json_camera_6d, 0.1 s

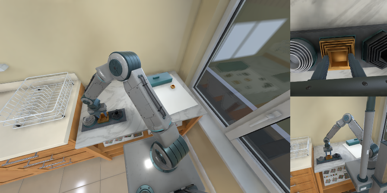R -330 146 744, -1 63 78, 96 -21 18, 42. Base. Head -15 51. Camera 736, 0 -64 -77
{"arm": {"position": [-0.330, 0.146, 0.744], "rotation": [-0.278, -0.747, 0.604, 0.961, -0.212, 0.179], "gripper": 0.042}, "base": [0.000, 0.000, 0.000], "head": [-0.267, 0.883]}

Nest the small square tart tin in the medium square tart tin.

{"arm": {"position": [-0.330, 0.146, 0.745], "rotation": [-0.278, -0.747, 0.604, 0.961, -0.212, 0.179], "gripper": 0.052}, "base": [0.000, 0.000, 0.000], "head": [-0.266, 0.882]}
